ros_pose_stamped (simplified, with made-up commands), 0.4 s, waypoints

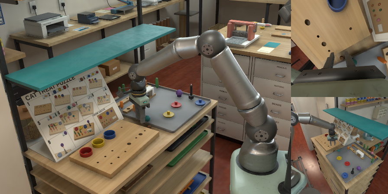R 546 -111 69, 0 0 -100, 67 -75 0, 34. Base. Camera 192 1165 832, 22 -87 -44, -97 -22 -5
pose: {position: {x: 0.5460, y: -0.1114, z: 0.0693}, orientation: {x: -0.934, y: -0.356, z: -0.001, w: 0.001}}
gripper: {position: 0.0339}
base: {forward: 0.0000, left: 0.0000, turn_left: 0.000}

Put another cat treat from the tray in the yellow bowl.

pose: {position: {x: 0.5188, y: -0.1434, z: 0.0443}, orientation: {x: -0.870, y: -0.492, z: -0.001, w: -0.002}}
